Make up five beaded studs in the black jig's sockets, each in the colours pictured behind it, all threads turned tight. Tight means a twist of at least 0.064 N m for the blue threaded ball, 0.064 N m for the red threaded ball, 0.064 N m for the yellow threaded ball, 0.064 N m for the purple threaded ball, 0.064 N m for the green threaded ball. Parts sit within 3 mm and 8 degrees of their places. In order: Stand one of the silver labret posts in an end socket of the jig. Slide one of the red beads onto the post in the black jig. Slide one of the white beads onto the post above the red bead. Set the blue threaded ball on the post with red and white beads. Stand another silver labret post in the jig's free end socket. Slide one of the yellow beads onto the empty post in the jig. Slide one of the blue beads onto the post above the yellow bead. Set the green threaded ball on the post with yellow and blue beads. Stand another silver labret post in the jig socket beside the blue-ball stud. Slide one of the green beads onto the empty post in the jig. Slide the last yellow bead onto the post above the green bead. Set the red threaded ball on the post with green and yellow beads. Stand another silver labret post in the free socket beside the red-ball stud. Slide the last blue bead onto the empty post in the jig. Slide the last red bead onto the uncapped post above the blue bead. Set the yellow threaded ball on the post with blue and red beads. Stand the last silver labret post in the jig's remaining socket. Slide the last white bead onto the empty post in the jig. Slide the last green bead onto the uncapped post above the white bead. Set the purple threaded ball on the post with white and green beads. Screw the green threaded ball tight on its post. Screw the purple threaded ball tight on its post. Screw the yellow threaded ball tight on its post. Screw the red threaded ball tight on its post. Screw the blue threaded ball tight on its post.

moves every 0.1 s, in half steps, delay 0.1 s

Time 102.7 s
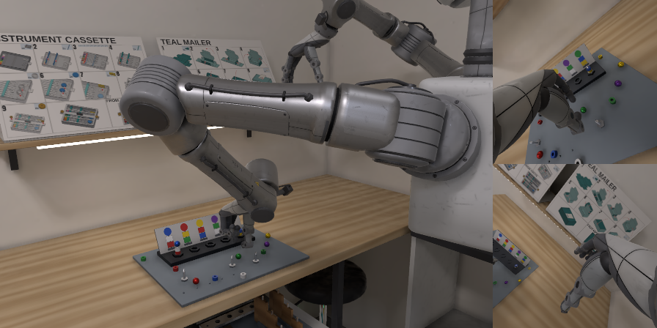C513 R538515544500600500427499568104t509490633i525612635m507613635r489613631e626489573 L492616494498600502560503420012t516470623i518429624m506453580r489456571e462515417

hold
hold
hold
hold
hold
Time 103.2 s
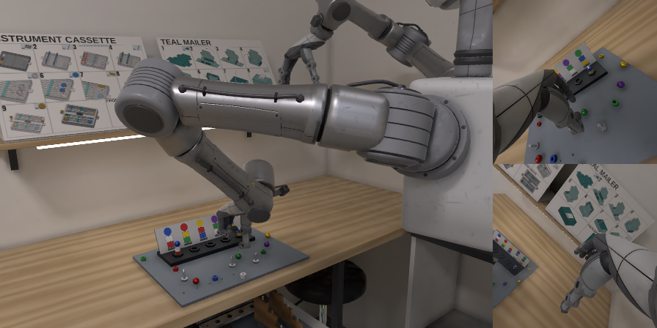C513 R537516545500600500427500568104t509490633i525612635m507613635r489613631e626489573 L491616495498600502560502420012t516470623i518429624m506453580r489456571e462515417

hold
hold
hold
L503508498
L504522499
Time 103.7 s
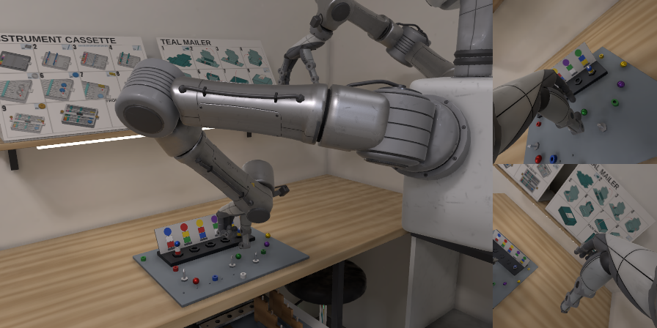C513 R536516545500600500427500568104t509490633i525612635m507613635r489613631e626489573 L491617495499600501560502420012t516470623i518429624m506453580r489456571e462515417

L504530499
L502530499
L499526498
L502520499
L503512498
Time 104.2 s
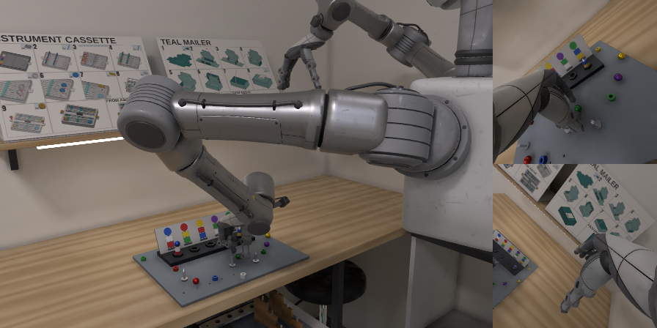C513 R536516545500600500427500568104t509490633i525612635m507613635r489613631e626489573 L491625495499600501560502420012t516470623i518429624m506453580r489456571e462522418

L502506499e500500507
Le501500504
hold
hold
hold
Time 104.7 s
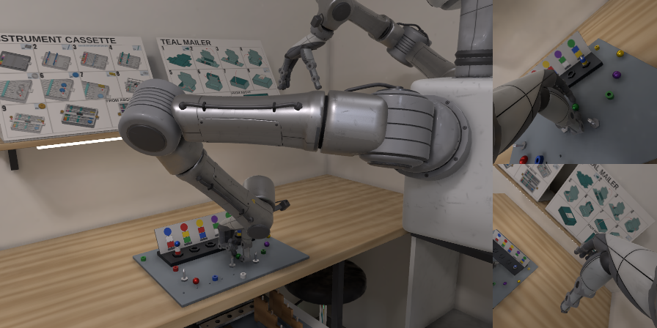C513 R537516545500600500427500568104t509490633i525612635m507613635r489613631e626489573 L491626495499600501560502420012t516470623i518429624m506453580r489456571e462523419

Lt500498500i500502500
Lt501494500i500505500
hold
Lt501494500i501505500
Lt501494500i501505500
Lt501494500i501505500
Lt500498499i500502499
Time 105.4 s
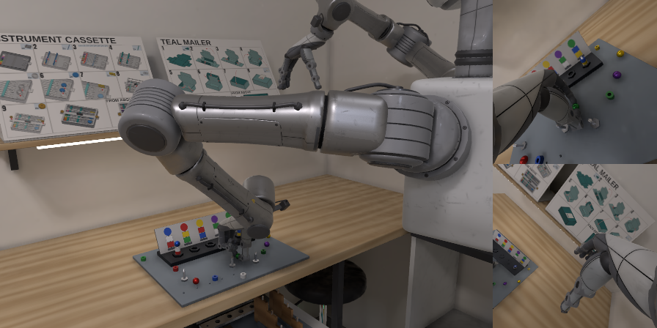C513 R537516545500600500427500568104t509490633i525612635m507613635r489613631e626489573 L491626495499600501560502420003t517463623i519434624m506453579r489456571e462523419

Lt500496498i500505497m500500499r500500498
L502496499500498500500t500496498m500500496r500500497
L501474502500486500500t501494498i501506497r500500497
L503450508500472500500t500494498i501506498m500500497r500500497e507466524
L504440527500456500500t500494498m500500497r500500497e517458556
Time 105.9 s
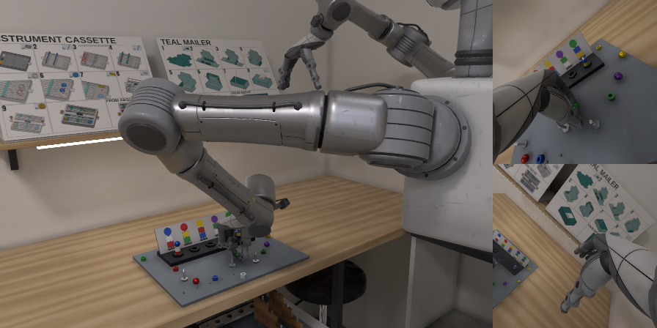C513 R536516545500600500427500568104t509490633i525612635m507613635r489613631e626489573 L491624495499600501564502423002t518462622i518435624m506453576r489456569e462522419

L503442549500442500500t500495498m500500497r500500497e526462582
L503458571498436501500e536482604
L504476583498436501500m500500497r500499497e546500614
L505490587500436503500e550512614
L505496584501438502500e555524606
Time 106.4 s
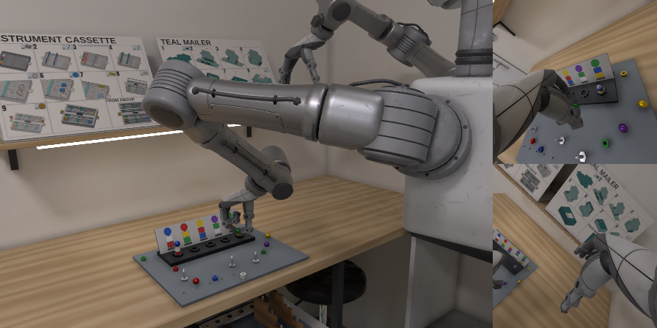C513 R537516545500600500427500568104t509490633i525612635m507613635r489613631e626489573 L491612509499600501593501463001t518462622i519435624m507453572r489456565e469515439

L506506564500450500500t500494499m500499498r500499498e549528583
L504510541500464500500
L502506520501482502500
L501502504501494502500
hold
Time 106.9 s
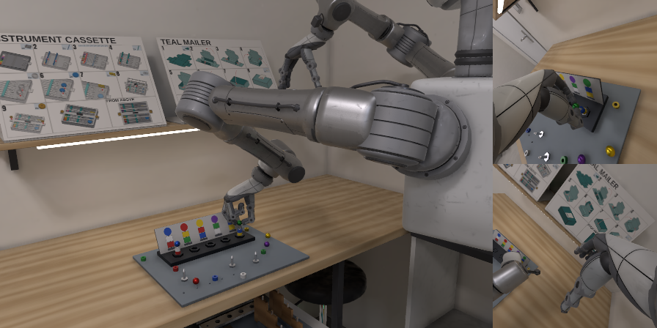C513 R537516546500600500427500568104t509490633i525612635m507613635r489613631e626489573 L492614525499600500600501502002t518462623i518435624m507452569r489455562e479520457

hold
hold
hold
L500498497
L501496494
hold
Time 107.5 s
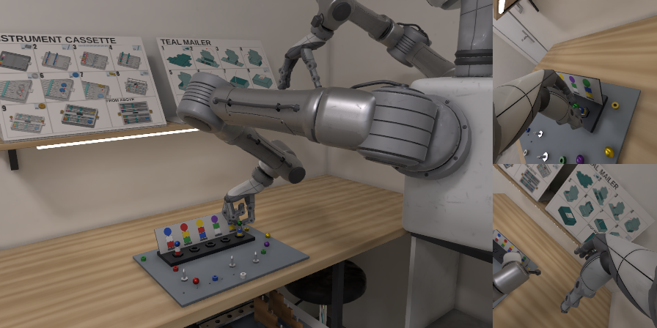C513 R537516546500600500427500568104t509490633i525612635m507613635r489613631e626489573 L492614525498600500600502502002t518462623i518435624m507452569r489455561e479520458

hold
hold
L500502500
L500504500
L500506500
L500506497t500495498
